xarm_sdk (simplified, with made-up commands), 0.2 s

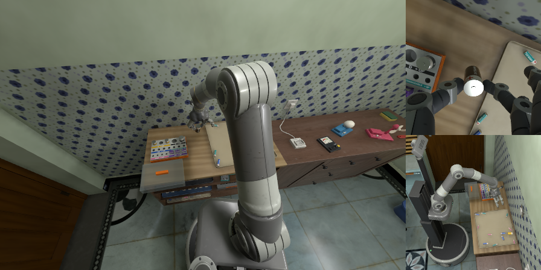R 615 235 991, 15 7 -99, 52 -85 2, 29, tips 0 -27 176, 30 94 177, 0 25 178, -30 95 176. Base. Camera 16 162 1652, 62 4 -78, 7 -100 0
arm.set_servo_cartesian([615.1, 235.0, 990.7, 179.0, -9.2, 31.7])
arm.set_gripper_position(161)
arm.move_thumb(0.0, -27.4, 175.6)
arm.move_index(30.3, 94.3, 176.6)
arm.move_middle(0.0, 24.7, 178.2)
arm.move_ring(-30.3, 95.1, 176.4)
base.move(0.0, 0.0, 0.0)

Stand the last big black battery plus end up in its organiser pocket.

arm.set_servo_cartesian([602.7, 267.5, 992.6, 179.2, -9.9, 40.9])
arm.set_gripper_position(79)
arm.move_thumb(0.0, -21.4, 173.7)
arm.move_index(30.3, 94.2, 176.7)
arm.move_middle(0.0, 15.6, 175.7)
arm.move_ring(-30.3, 95.7, 176.1)
